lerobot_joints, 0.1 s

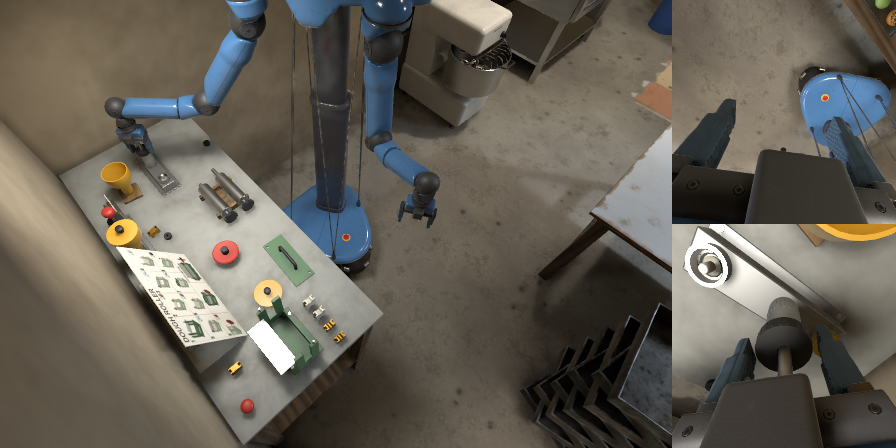R joints 66 28 71 0 -99 -80, 288 -696 145, 0 0 -100, 23 -97 0, 64. L joints 40 2 113 0 -115 -40, 351 441 174, 0 0 -100, 0 -100 0, 94. Torso joints 833. Base. Camera 1135 342 1380, -50 -12 -86, -26 97 1
{"right_j1.pos": 66.5, "right_j2.pos": 28.3, "right_j3.pos": 70.8, "right_j4.pos": -0.2, "right_j5.pos": -99.2, "right_j6.pos": -79.6, "right_grip.pos": 68, "left_j1.pos": 39.8, "left_j2.pos": 2.0, "left_j3.pos": 113.3, "left_j4.pos": 0.0, "left_j5.pos": -115.2, "left_j6.pos": -39.7, "left_grip.pos": 100, "t1.pos": 833.1, "forward.pos": 0.0, "left.pos": 0.0, "turn_left.pos": 0.0}

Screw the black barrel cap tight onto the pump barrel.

{"right_j1.pos": 66.6, "right_j2.pos": 28.3, "right_j3.pos": 70.8, "right_j4.pos": 0.2, "right_j5.pos": -99.2, "right_j6.pos": -106.7, "right_grip.pos": 68, "left_j1.pos": 39.8, "left_j2.pos": 1.9, "left_j3.pos": 113.3, "left_j4.pos": 0.0, "left_j5.pos": -115.2, "left_j6.pos": -39.7, "left_grip.pos": 100, "t1.pos": 833.1, "forward.pos": 0.0, "left.pos": 0.0, "turn_left.pos": 0.0}
